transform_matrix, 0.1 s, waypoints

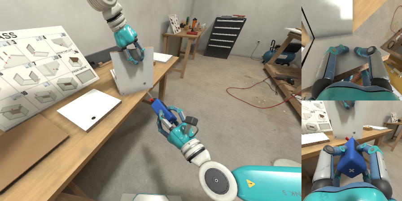R 401 -41 40, 88 47 -1, 33 -63 -70, 34, tips 0 -23 122, 24 0 122, 0 25 122, -24 0 122. L 600 75 165, 20 -37 -91, 92 -23 30, 19, tips 0 16 122, 18 0 122, 0 -16 122, -16 0 122. Base. Head 2 42. Camera 158 3 324, 74 3 -67, 3 -100 0
right matrix: 0.333 0.327 0.884 0.401 -0.616 -0.635 0.467 -0.041 0.714 -0.700 -0.010 0.040; gripper: 0.034; thumb: 0.000 -0.023 0.122; index: 0.024 0.000 0.122; middle: 0.000 0.025 0.122; ring: -0.024 0.000 0.122
left matrix: 0.323 0.925 0.201 0.600 0.898 -0.233 -0.373 0.075 -0.298 0.301 -0.906 0.165; gripper: 0.019; thumb: 0.000 0.016 0.122; index: 0.018 0.000 0.122; middle: 0.000 -0.016 0.122; ring: -0.016 0.000 0.122
base: 0.000 0.000 0.000
head: 0.034 0.733

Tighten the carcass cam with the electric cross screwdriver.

right matrix: 0.336 0.328 0.883 0.414 -0.614 -0.634 0.469 -0.032 0.714 -0.700 -0.012 0.041; gripper: 0.021; thumb: 0.000 0.014 0.094; index: -0.023 0.002 0.074; middle: 0.000 -0.025 0.069; ring: 0.024 0.002 0.074
left matrix: 0.327 0.924 0.199 0.600 0.899 -0.239 -0.368 0.077 -0.292 0.299 -0.908 0.153; gripper: 0.004; thumb: 0.000 -0.019 0.089; index: -0.028 0.000 0.069; middle: 0.000 0.028 0.069; ring: 0.028 0.000 0.069
base: 0.001 0.000 -0.001
head: 0.029 0.726
